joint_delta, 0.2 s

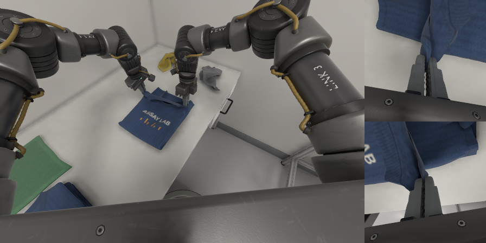R joints 105 1 -123 74 -62 28 -68, 573 -63 862, -10 3 -99, 79 -61 -9, 2. L joints 101 10 -123 67 -57 9 23, 695 159 858, 26 -1 -96, -76 61 -22, 5. Torso joints 666. Base. Head -5 55. Camera 123 -6 1350, 57 -5 -82, -9 -100 0

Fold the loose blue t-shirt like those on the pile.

R523505520533488497523498 L524512508519476520500502 B500500500 E501500
